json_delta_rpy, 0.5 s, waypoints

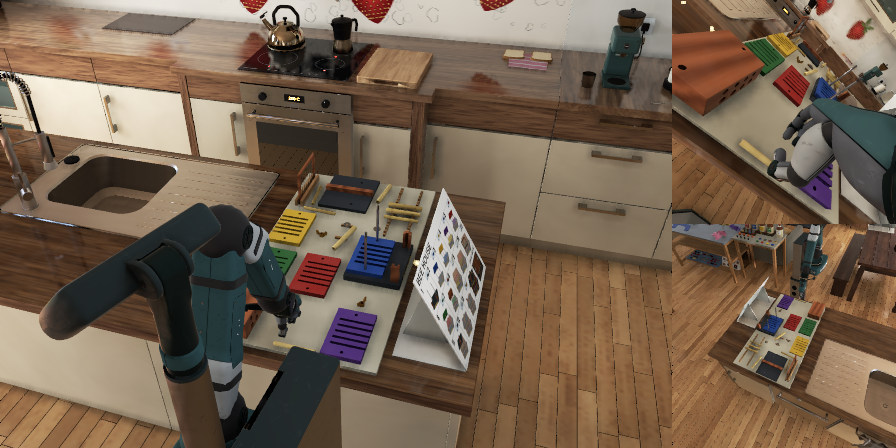R 122 -416 85, 2 4 -100, 8 -100 -4, 9, tips 18 30 106, 18 64 107, 7 44 74. Base. Camera -420 562 1227, 31 -75 -59, -93 -37 -2

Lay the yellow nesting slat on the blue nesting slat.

{"arm": {"position": {"x": 1.5, "y": -1.2, "z": -76.6}, "rotation": {"roll": -0.7, "pitch": -0.3, "yaw": 0.0}, "thumb": {"thumb_x": 0.0, "thumb_y": -0.2, "thumb_z": 0.0}, "index": {"index_x": -0.2, "index_y": -0.8, "index_z": 0.4}, "middle": {"middle_x": 0.0, "middle_y": 0.7, "middle_z": -0.4}}, "base": {"forward": 0.2, "left": 0.0, "turn_left": 0.0}}
